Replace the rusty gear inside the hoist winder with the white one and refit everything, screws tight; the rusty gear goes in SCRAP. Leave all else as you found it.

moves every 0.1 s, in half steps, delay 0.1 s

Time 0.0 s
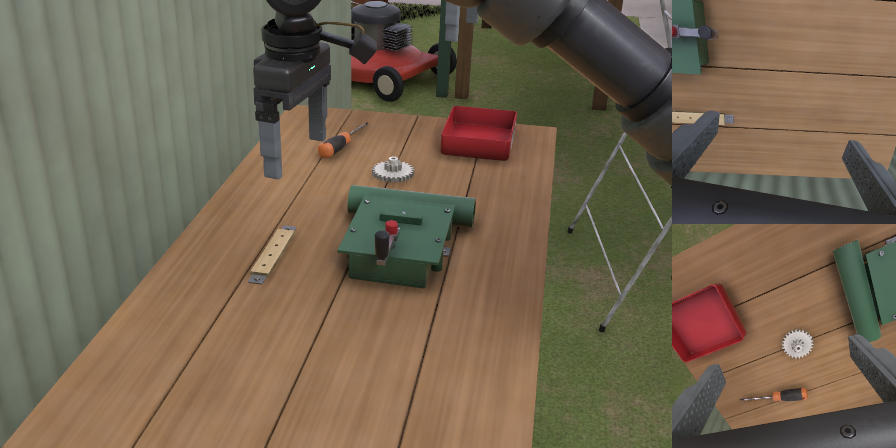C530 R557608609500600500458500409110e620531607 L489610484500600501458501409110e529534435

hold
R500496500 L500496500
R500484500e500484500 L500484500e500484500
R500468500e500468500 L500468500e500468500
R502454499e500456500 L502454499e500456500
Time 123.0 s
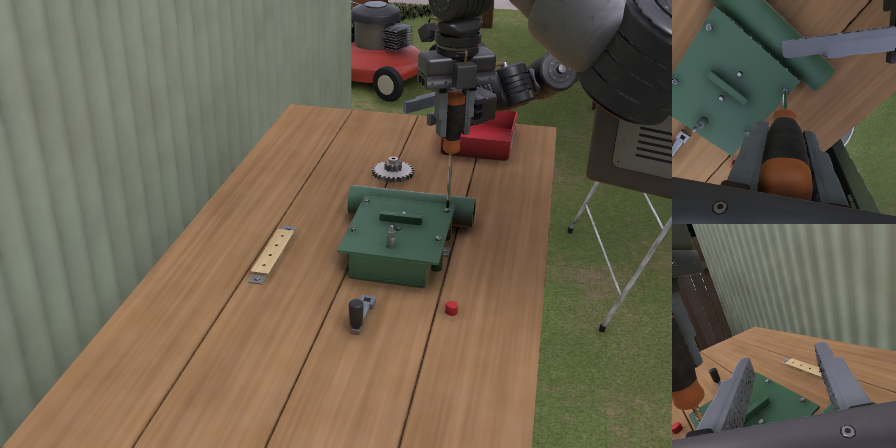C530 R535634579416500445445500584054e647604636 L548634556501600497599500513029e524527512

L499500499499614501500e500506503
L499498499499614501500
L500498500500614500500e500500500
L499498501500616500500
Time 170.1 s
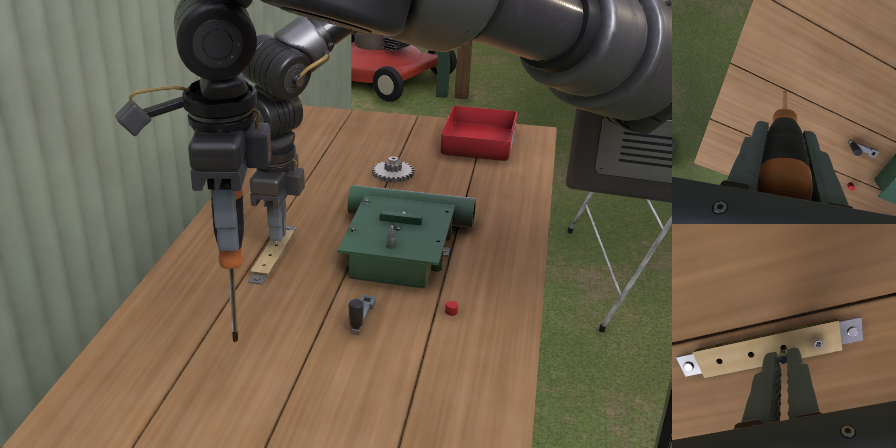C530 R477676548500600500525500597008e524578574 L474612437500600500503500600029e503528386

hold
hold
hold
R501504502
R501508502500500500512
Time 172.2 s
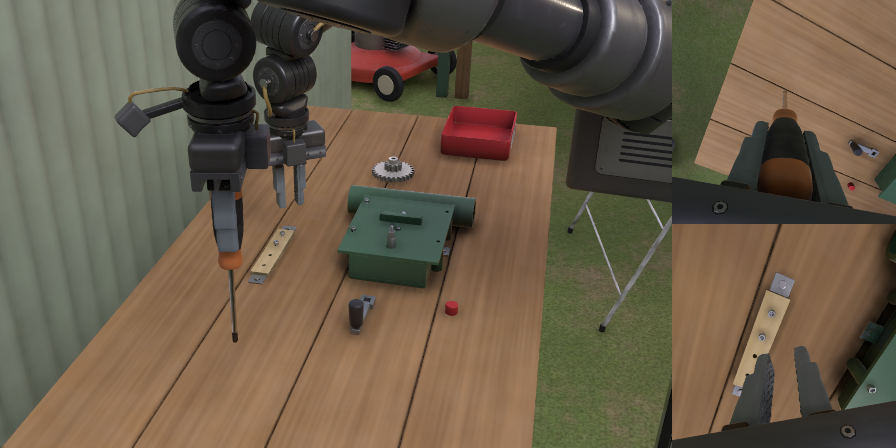C530 R484661551500600500596500527020e527568587 L474612437500600501503499600029e503528386

R581498537500592500500e529488574
R581500537499592498500e532502572
R580506535499592498500e534510566
R574510532499592498500e529502555
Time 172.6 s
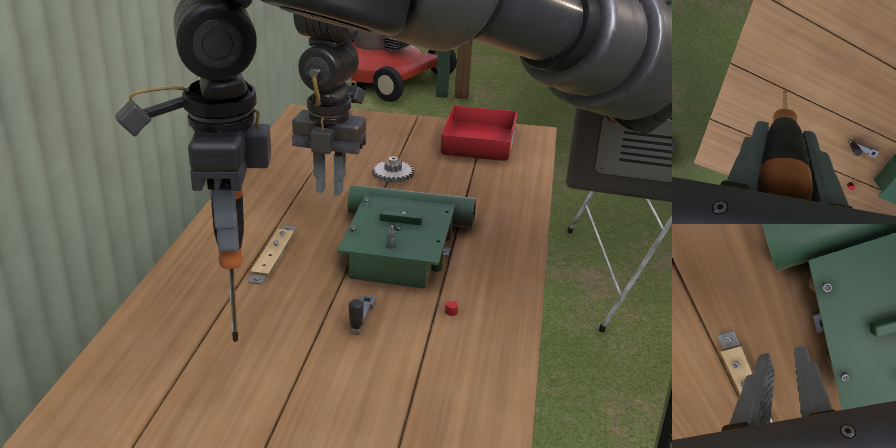C530 R498660558499600500595501469020e533566603 L474612437500600500503500600029e503528386

R558522525499584498500e524512539
R538530519499574498500e520528528
R520536509499552498500e509534511
R507532503500528500500
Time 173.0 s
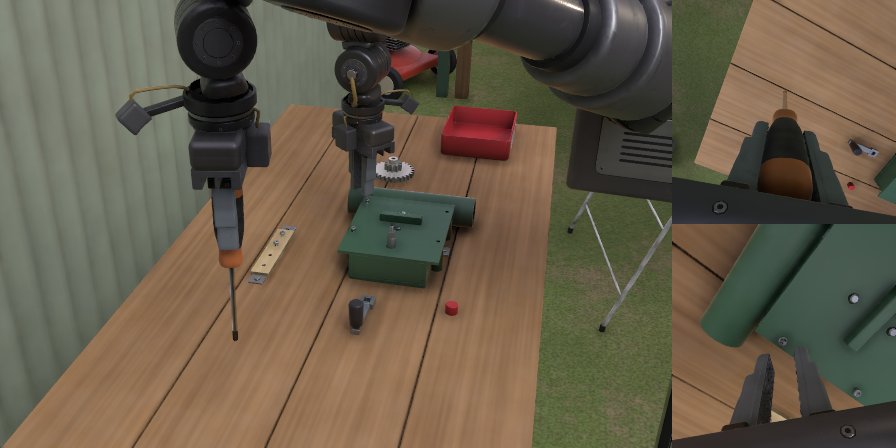C530 R513664564500600500553500415020e539569613 L474611437500600500503500600029e503527386

R502520499500510500500
R499508498500504500480
hold
hold
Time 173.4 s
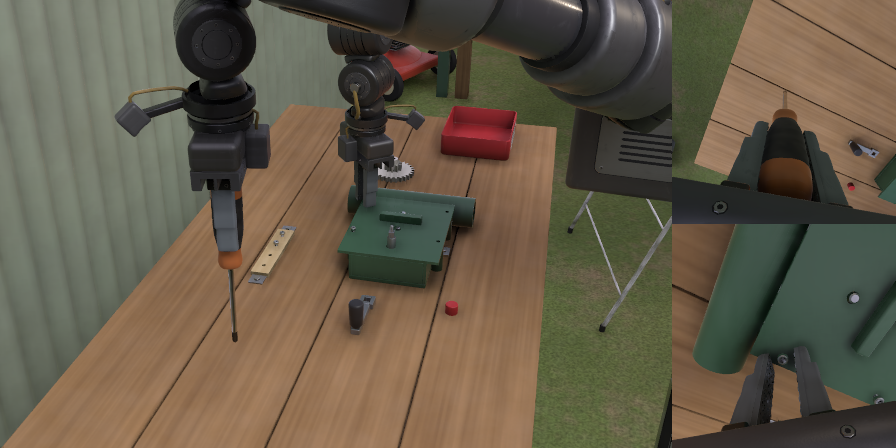C530 R513669565500600500542500409020e539573613 L474612437500600500503500600029e503528386

hold
R502500499
hold
hold
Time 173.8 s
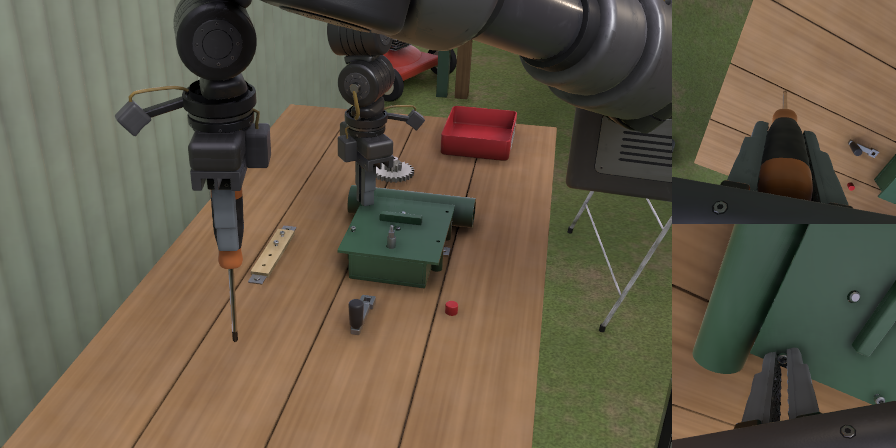C530 R513669565500600500541500409008e539573613 L474612437500600500503500600029e503528386

hold
R502500499500454500500
R502500496500406500500
R502500496500386500500e491478489
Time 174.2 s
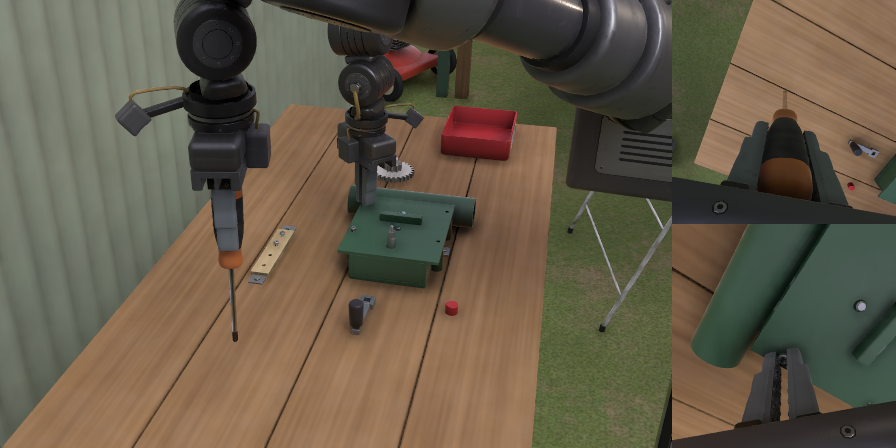C530 R513669565500600500552500415008e539572613 L474612437500600500503500600029e503528386

R503498498500386500500
R503498498500386500500
R503498498502386499500
R504498500500384500500e491476489
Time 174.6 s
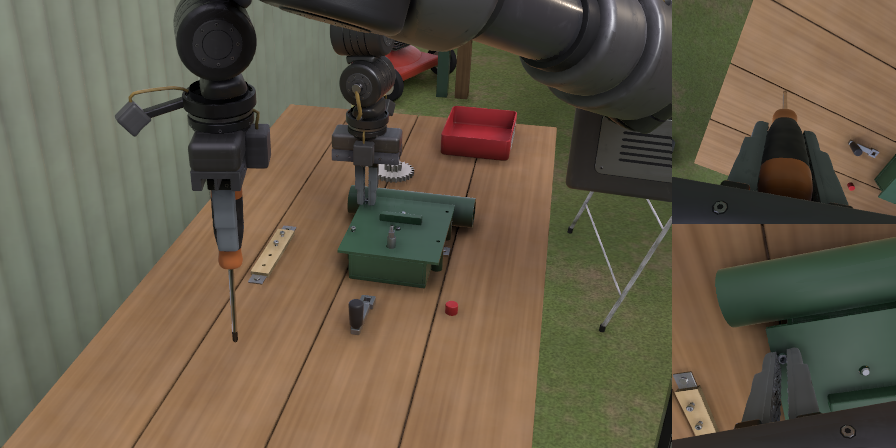C530 R514669564500600500600500491008e538568611 L474612437500600500503500600029e503528386

R504498500500386500500
R504498500500386500500
R503498501500386500500
R504498502500386500500e494476487
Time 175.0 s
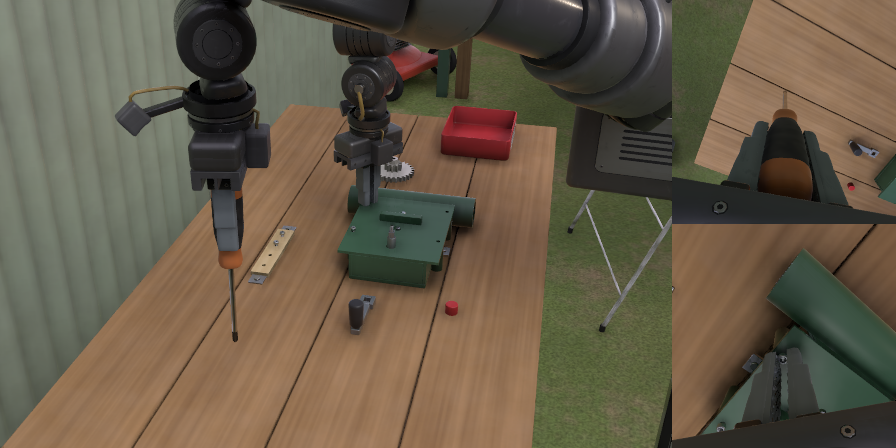C530 R514669564500600500580500560008e536564609 L474612437500600500503500600029e503527386

R504498502500384500500e499488498
R502498503500386500500
R501498502500386500500e501500502
R501498502500386500500e502504503
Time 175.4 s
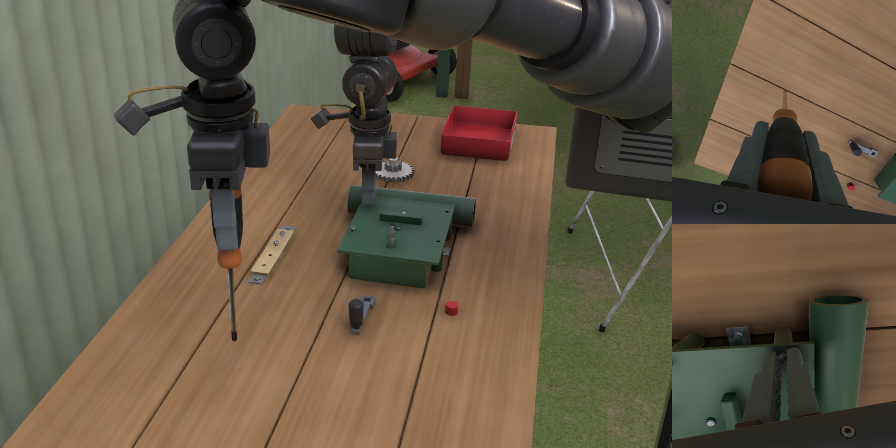C530 R515669565500600500499500600008e536561608 L474612437500600500503500600029e503527386

R499498503500386500500
R499500503500384500500e502502503
R499500503500386500500
R498500501500386500500
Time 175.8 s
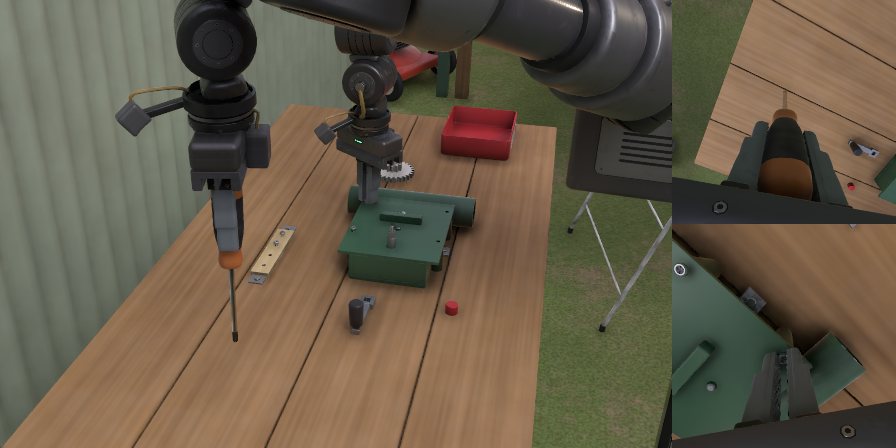C530 R515668566500600500425500566008e536561609 L474612437500600500503500600029e503528386

R498498501500386500500e501502502
R498500501500384500500
R497498499500398500500
R497486499500456500500
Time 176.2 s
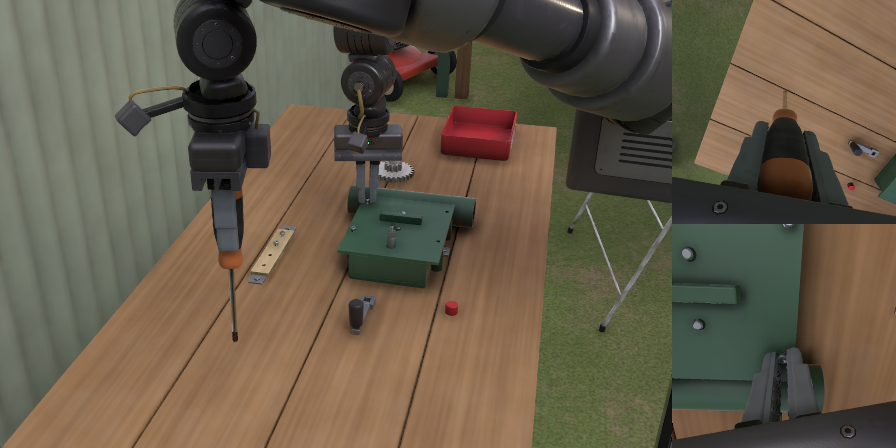C530 R514668566500600500401500489008e536561609 L474612437500600500503500600029e503528386

R498472501500522500500
R493458497500554500500
R484452489500562500500
R457462472500572500500
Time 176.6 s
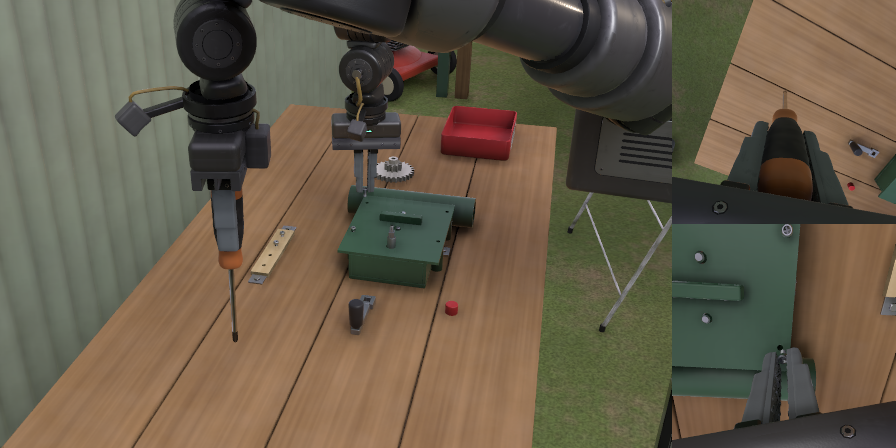C530 R513662565499600500400499503008e537557609 L474612437500600500503500600029e503528386

R431476456500580500500
R416488444502584499500
R413496443500582500500
R415500442500582500500e465520416
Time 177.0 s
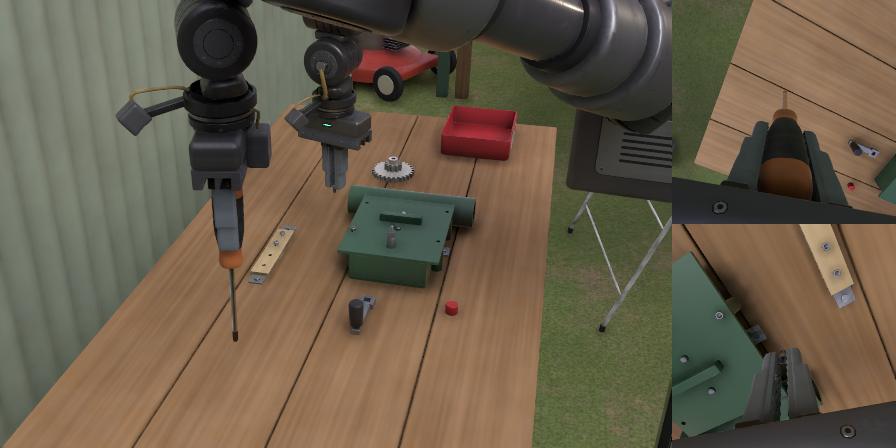C530 R498657556500600500418500557008e532557600 L474612437500600500503500600029e503528386

R417504445501582502500e468522409
R418512447501586502500
R425526450501588502500
R445550464501586502500
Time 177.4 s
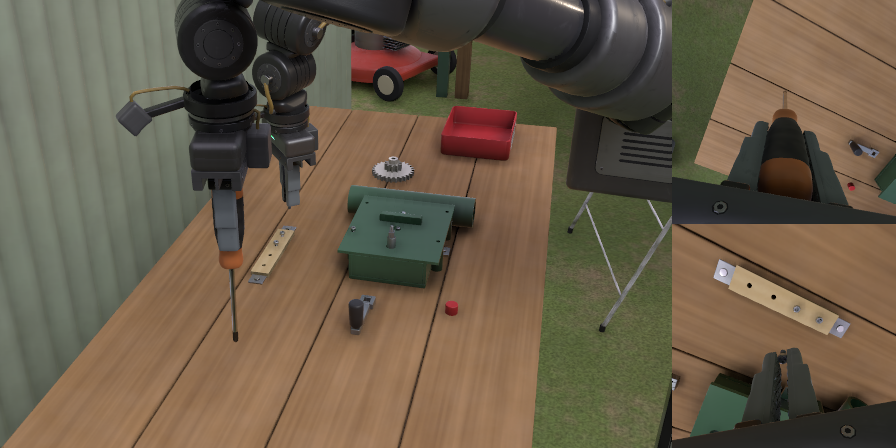C530 R483658546501600500459500591008e525563581 L474612437500600500503500600029e503528386

R469570479501582502500
R487568494501564502500
R497552502501544502500
R500528504501522502500
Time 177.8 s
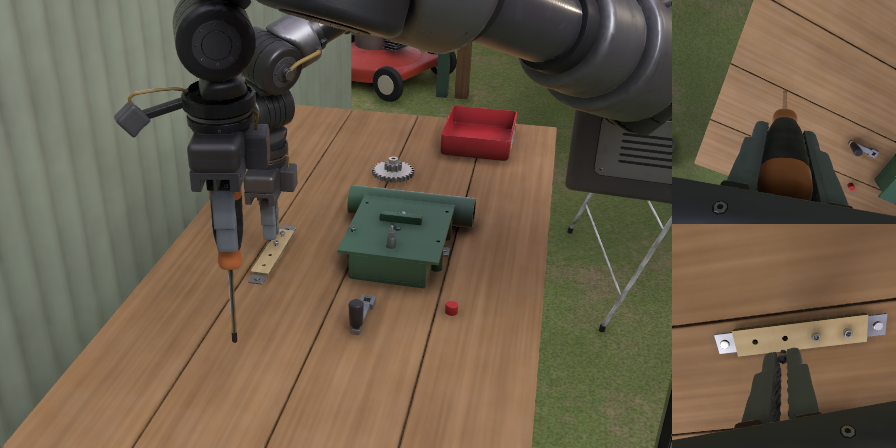C530 R474672540501600500519500598008e523577567 L474612437500600500503500600029e503528386

hold
hold
R502500499
hold
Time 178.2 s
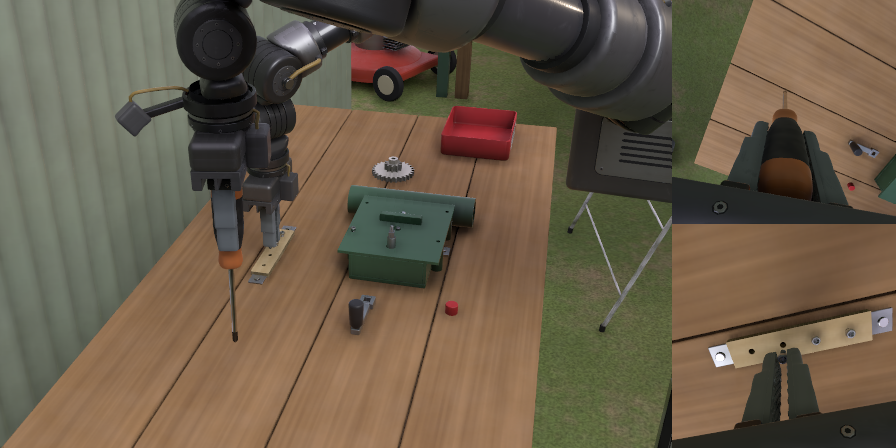C530 R475674540500600501525499597008e524580566 L474612437500600500503500600029e503528386

R500502500
R498508501
R498514501498500501500
R500516500
R501516502
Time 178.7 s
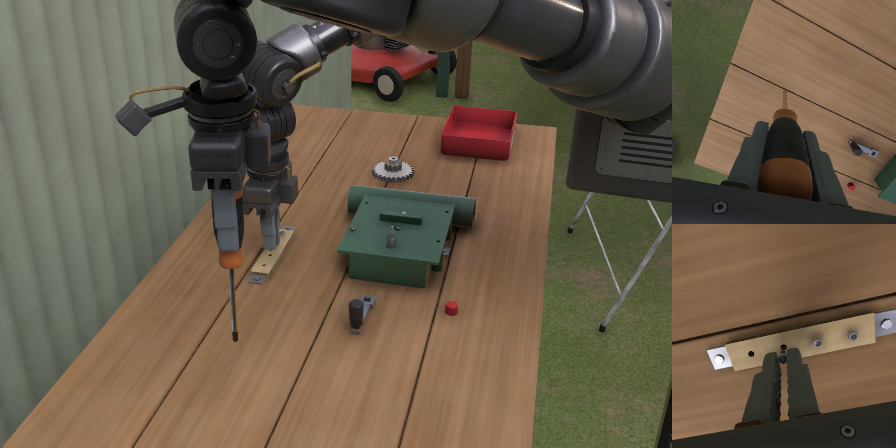C530 R474676540500600500525500597008e524581565 L474612437500600500503500600029e503528386

hold
hold
hold
R500504500
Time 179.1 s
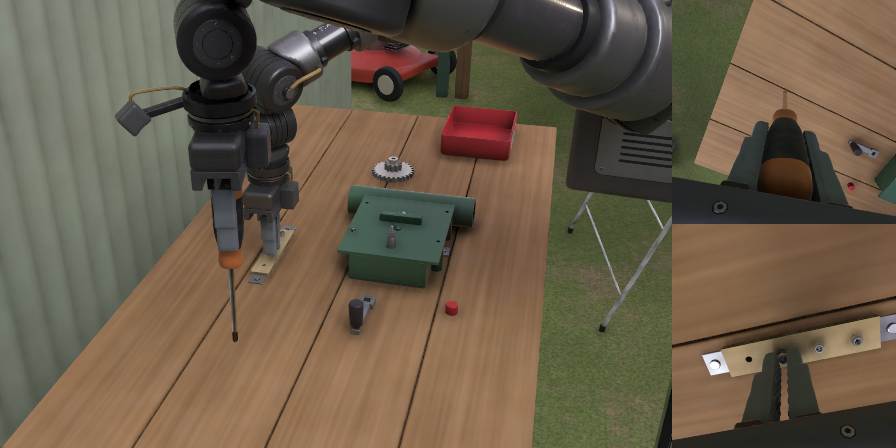C530 R474678540500600500525500597008e524583565 L474612437500600500503500600029e503528386

R500508500500500500512
R500508500
hold
hold
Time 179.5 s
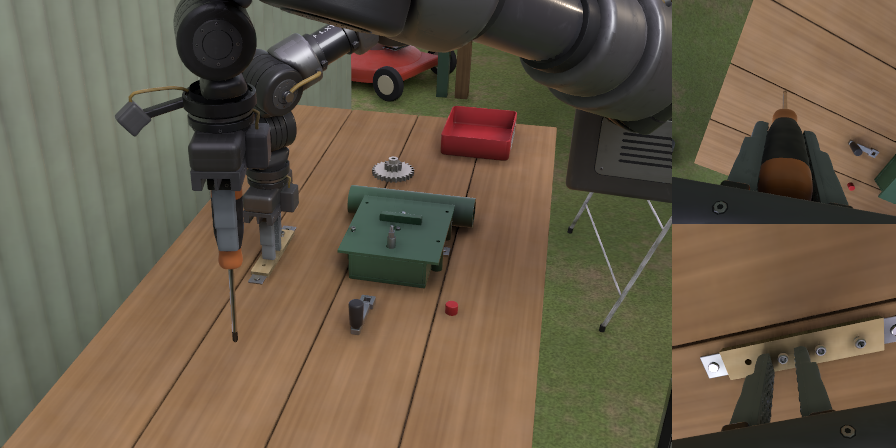C530 R474679540500600500525500597020e524583564 L474612437500600500503500600029e503528386

R500496500500506500500
R500484500500532500500
R501470502500558500500
R501458502500568500500
